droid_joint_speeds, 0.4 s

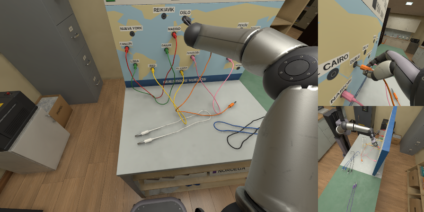R joints 137 21 31 70 76 69 -41, 679 -289 244, 68 -17 -71, 2 -97 25, 3, tips 13 28 104, 14 50 105, 6 38 53, -8 36 47. Torso joints 668. Base. Head -6 49. Camera 127 -9 489, 66 -7 -75, -10 -99 0

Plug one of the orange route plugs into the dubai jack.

[-0.18, -0.10, 0.04, -0.31, 0.05, -0.04, -0.12, 1.00, 0.006, 0.028, -0.016, 0.007, -0.028, -0.017, 0.000, 0.000, 0.000, 0.000, 0.000, 0.000, 0.000, 0.000, 0.000, 0.000, 0.00, 0.00]
